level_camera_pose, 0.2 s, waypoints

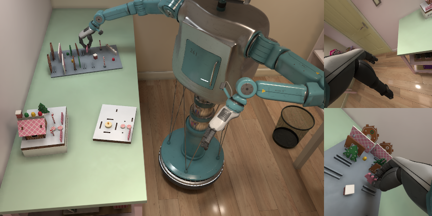R -416 1092 1521, 1 100 0, -100 1 -10, 1, tips 15 37 124, 21 53 125, 4 53 125. L 241 849 653, 0 100 0, 69 0 73, 96, tips 15 12 123, 21 -106 124, 4 -106 125. Base. Camera 1162, 4 73 68, 100 -6 0
R396773630501600500400501490001t500500500i500500500m500500500 L560712413500600500569500573096t500500500i500500500m500500500 B500500500

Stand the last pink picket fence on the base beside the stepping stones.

R396768630501600500400501490000t501511497i499494498m500496498
